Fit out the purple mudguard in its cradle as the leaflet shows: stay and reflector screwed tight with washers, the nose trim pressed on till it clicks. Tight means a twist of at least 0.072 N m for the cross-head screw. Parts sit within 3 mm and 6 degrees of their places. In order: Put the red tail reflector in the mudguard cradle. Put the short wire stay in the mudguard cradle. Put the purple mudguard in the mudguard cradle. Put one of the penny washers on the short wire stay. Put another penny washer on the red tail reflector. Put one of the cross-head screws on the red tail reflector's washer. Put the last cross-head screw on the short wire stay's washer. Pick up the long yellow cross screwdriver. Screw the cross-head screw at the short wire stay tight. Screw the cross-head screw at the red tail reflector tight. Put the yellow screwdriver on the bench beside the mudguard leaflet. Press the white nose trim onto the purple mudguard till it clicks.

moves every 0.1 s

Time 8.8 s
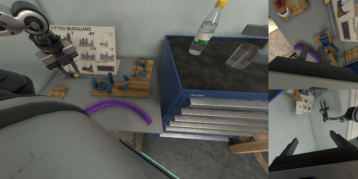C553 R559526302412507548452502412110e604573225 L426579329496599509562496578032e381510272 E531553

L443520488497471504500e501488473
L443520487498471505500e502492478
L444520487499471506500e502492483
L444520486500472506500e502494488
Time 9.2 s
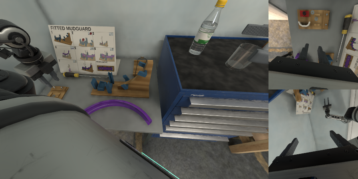C553 R559526302412507548452502412110e604573225 L401588324487599502522501598032e382505262 E531553

L444520486500472506500e501497492
L445521487500473506500e500500497
L451524488501476506500e499504503
L462528490501481505500e498507508
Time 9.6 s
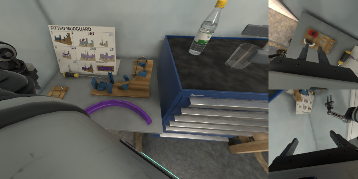C553 R559526302412507548452502412110e604573225 L377598318479598495481501598032e382505260 E531553

L477532494500490503500e497510514
L489532497500496501500e496513514
L496526499
L498517500
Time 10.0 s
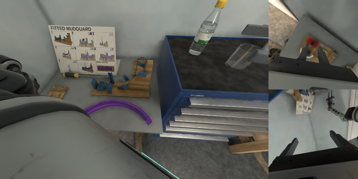C553 R559526302412507548452502412110e604573225 L371611316477597493471500596032e381510266 E531553

L499508500
hold
L501500500
hold
hold
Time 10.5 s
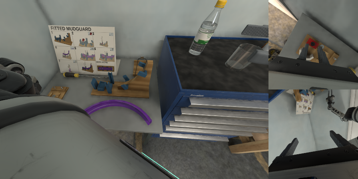C553 R559526302412507548452502412110e604573225 L370613316477597493471500596032e381511267 E531553

L498505499
L497510498500501500500
L497514498
L496516499
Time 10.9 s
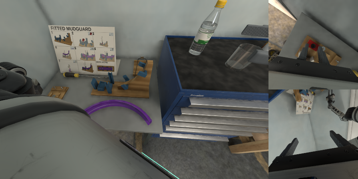C553 R559526302412507548452502412110e604573225 L369618315477597493472500596032e380512269 E531553

L497513499
L500509500
L500505500499500501500
hold
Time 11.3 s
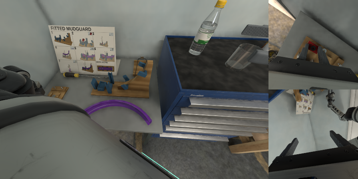C553 R559526302412507548452502412110e604573225 L369622315476597493472500596032e380514272 E531553

hold
hold
L500500500500500500468
hold
hold
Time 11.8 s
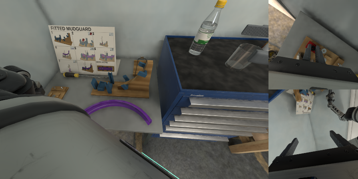C553 R559526302412507548452502412110e604573225 L369622315476597493472500596015e380514272 E531553

hold
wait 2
L500493500
L500485500
L502475500
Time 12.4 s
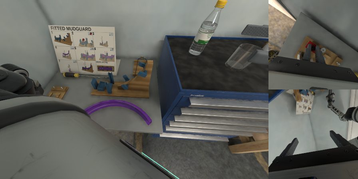C553 R559526302412507548452502412110e604573225 L369618315476597493472500596015e380512270 E531553

L504467502e502487481
L509459504500503499500e503487479
L515457506499507498500e504486482
L521470508497516498500e503491493
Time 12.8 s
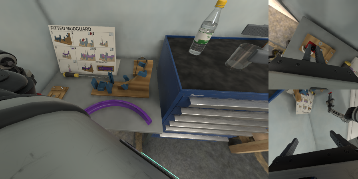C553 R559526302412507548452502412110e604573225 L373601317477597494477501597015e382506262 E531553

L524486510495524497500e501497502
L525495511495528496500e500501507
L525498511496528496500e499502507
L525499510496528496500e499503509
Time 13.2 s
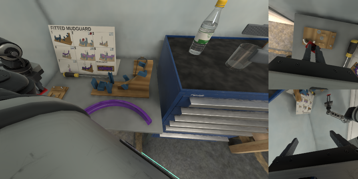C553 R559526302412507548452502412110e604573225 L384597321480598496517508598015e382505263 E531553

L525499510496528496500e499504509
L525498510496528496500
L525498510496528497500
L525499510497528497500
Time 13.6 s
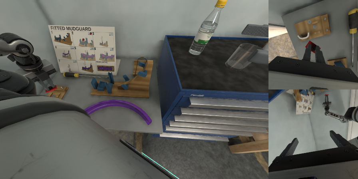C553 R559526302412507548452502412110e604573225 L395596326483599497557512581015e382507268 E531553

L524499510497528497500
L524498510497528497500
L525499510498529497500
L524499510498529497500e499510511
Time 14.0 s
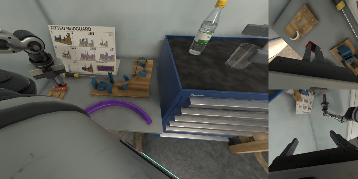C553 R559526302412507548452502412110e604573225 L406596330487599500587511549015e382509274 E531553

L524499510498528498500
L524499510498528498500
L525499510499528498500
L525500509499528498500
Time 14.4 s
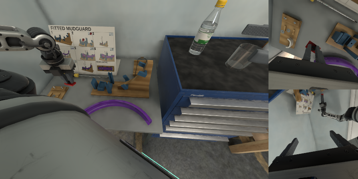C553 R559526302412507548452502412110e604573225 L416595335491600502599509507015e382513280 E531553

L524500509499529498500
L523499510499529498500
L524499510500528498500
L524500510500528499500
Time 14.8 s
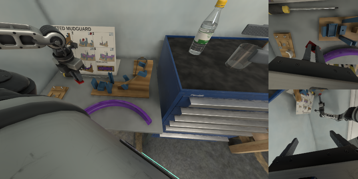C553 R559526302412507548452502412110e604573225 L427595339495600504593506464015e383516287 E531553

L524500510500529499500
L524500510501528499500
L524501510501528499500
L524501509501529499500
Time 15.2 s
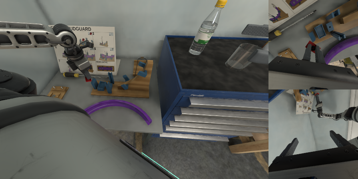C553 R559526302412507548452502412110e604573225 L438595343498600506569506428015e386521295 E531553

L524502509501529499500
L524506510502528499500
L523513509502525499500
L517524505501517500500
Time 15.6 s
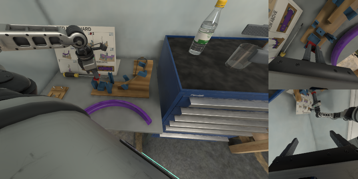C553 R559526302412507548452502412110e604573225 L448598347503600508533507406015e389527302 E531553

L509533502500507500500
L504529500
L501519500501500500500
L500509500
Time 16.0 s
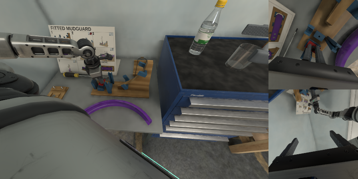C553 R559526302412507548452502412110e604573225 L451610348503600508527507404015e392531306 E531553

hold
L500500500
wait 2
L498504499500499500500
L496507499500497500500
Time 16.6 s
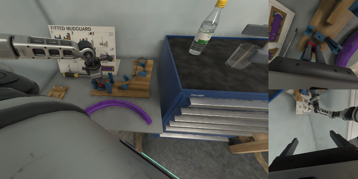C553 R559526302412507548452502412110e604573225 L451611348503600509527508404015e392531306 E531553

L496509500500497500500
L497510500500498499500
L498509500
L498507500
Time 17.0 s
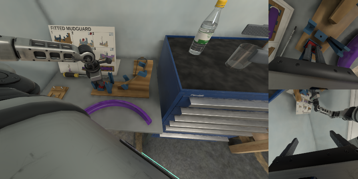C553 R559526302412507548452502412110e604573225 L449615348503600509530508405015e392532306 E531553

hold
L500502500500500501510
L500500500500500500508
hold
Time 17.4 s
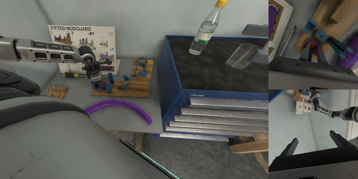C553 R559526302412507548452502412110e604573225 L449616348503600509530508405023e392532306 E531553

hold
hold
hold
L502493500
L503485500
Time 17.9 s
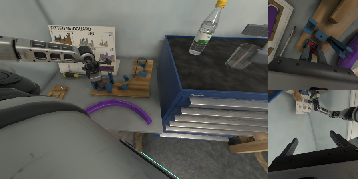C553 R559526302412507548452502412110e604573225 L449615347503600509530508405023e392532306 E531553

L501472500
L501461502501499500540
L510459511502493499540
L520465521502486499540
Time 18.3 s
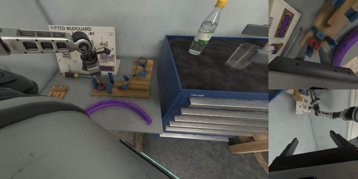C553 R559526302412507548452502412110e604573225 L451600350503599511535509407055e391529305 E531553

L531477531503480498540
L539488537505476497537e530520534
L543494539506475496500
L545496538506475495500
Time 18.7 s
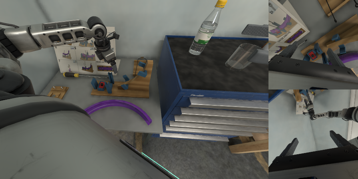C553 R559526302412507548452502412110e604573225 L467593365503598518564512424101e403537318 E531553

L546500535506474495500
L547502534506474494500
L548506531506475493500
L549509528507476493500
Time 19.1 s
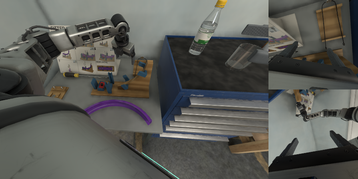C553 R559526302412507548452502412110e604573225 L488594379503596527589510456101e423545329 E531553

L550514525506477493500
L549518522506479493500
L542524518505482494500
L532530514504486494500
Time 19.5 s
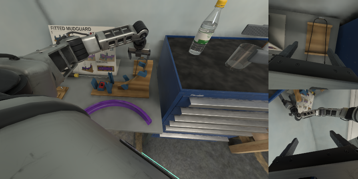C553 R559526302412507548452502412110e604573225 L508601389502594535599503487101e445551334 E531553

L518534511503492496500
L507534508
L501528505
L499519503
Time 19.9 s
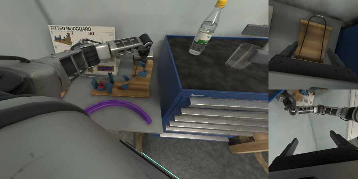C553 R559526302412507548452502412110e604573225 L513614393502593537600500495101e453556332 E531553

L499509502
hold
L500501500
hold
hold
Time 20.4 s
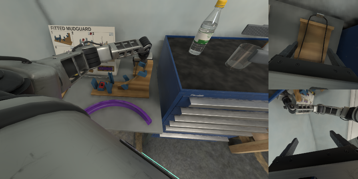C553 R559526302412507548452502412110e604573225 L513617393502593538600500494101e453557332 E531553

hold
L500504503
L500508506
L500511507
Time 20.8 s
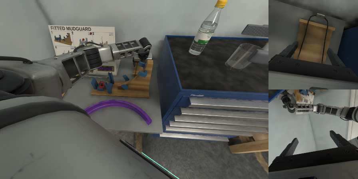C553 R559526302412507548452502412110e604573225 L513619395502593538600500495101e455557332 E531553

L501512508
L501511506
L500508504
L500504502501500500500
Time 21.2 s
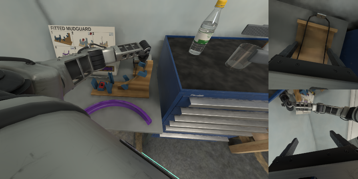C553 R559526302412507548452502412110e604573225 L513623397502593538600500494101e458558331 E531553

hold
hold
hold
L500500500500500501460
L500500500500500500460
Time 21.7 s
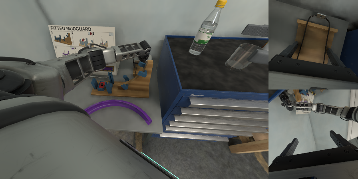C553 R559526302412507548452502412110e604573225 L514624397502592538600500494086e459559331 E531553

L500500500500500500460
L500500500500500500490
L500500500500500500490
L500500500500500500490
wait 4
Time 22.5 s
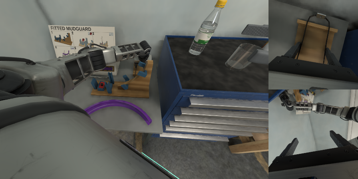C553 R559526302412507548452502412110e604573225 L514624397502592538600500494083e458559331 E531553

L500493500
L500485500
L500475500
L500467498
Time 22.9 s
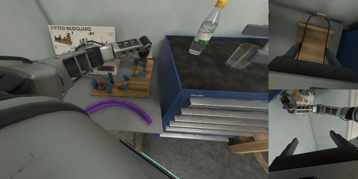C553 R559526302412507548452502412110e604573225 L514616397502592538600500494083e457556332 E531553

L497458496499498497500
L493453493498495494500
L486459487495490487500
L482469482493486481500
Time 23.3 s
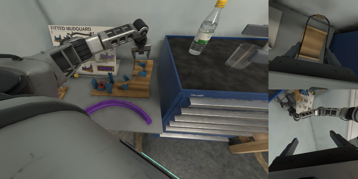C553 R559526302412507548452502412110e604573225 L509597393512593535599486506083e446551334 E531553

L478476481492485478500
L478478481491485477500
L478479480490484478500
L478480479488484479500
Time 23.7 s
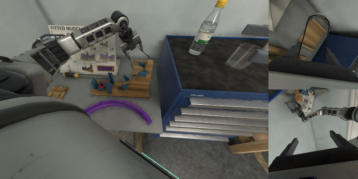C553 R559526302412507548452502412110e604573225 L500587384535589528585457532083e425550328 E531553

L479481479487485479500
L479482479486486479500
L478482478484486479500
L478483478483487480500
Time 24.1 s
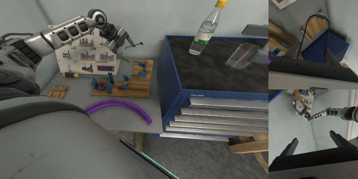C553 R559526302412507548452502412110e604573225 L490579375556580520559444559083e407546319 E531553

L478484477482488481500
L478485476481489481500
L478486476480489481500
L478487476479490482500
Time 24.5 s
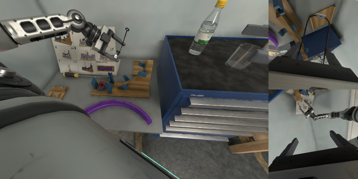C553 R559526302412507548452502412110e604573225 L481573364575566509532452582083e393531307 E531553

L477489476478491484500e486462477
L477489477477492484500
L477490476476493484500
L477493475476495486500
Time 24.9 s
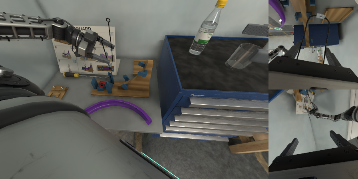C553 R559525302412507548452502412110e604573225 L471568353588548499513479597083e388517297 E531553

L479497477478496487500
L482503480481496488500
L489510488488498493500
L496514496
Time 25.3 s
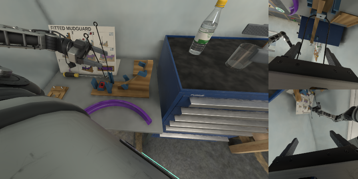C553 R559525302412507548452502412110e604573225 L464570346594534493507500600083e387514294 E531553

L500510500
hold
hold
hold
hold
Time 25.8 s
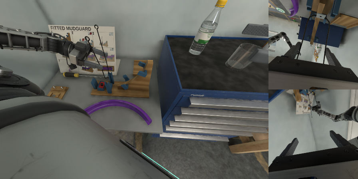C553 R559525302412507548452502412110e604573225 L464572346594535493508500600083e387515295 E531553

L501506500
L502512500
L501517500500500501500
L500518500
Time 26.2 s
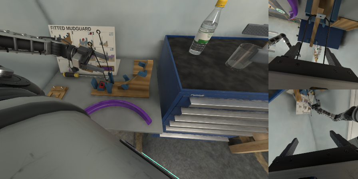C553 R559525302412507548452502412110e604573225 L465578346593535493508500600083e387517296 E531553

L500519500
L501519500
L500519500
L500519500
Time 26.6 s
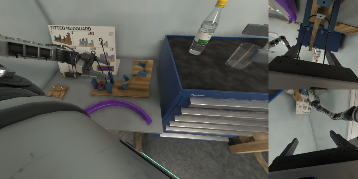C553 R559525302412507548452502412110e604573225 L465586346593536493508500600083e388521299 E531553

L500517500
L500514500
L500511499
L500509499
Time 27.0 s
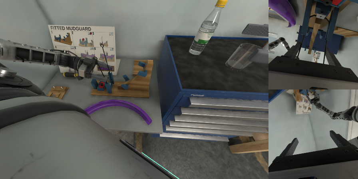C553 R559525302412507548452502412110e604573225 L465592346593535493507500600083e389525301 E531553

L500505500
L500502500500500500515
hold
hold
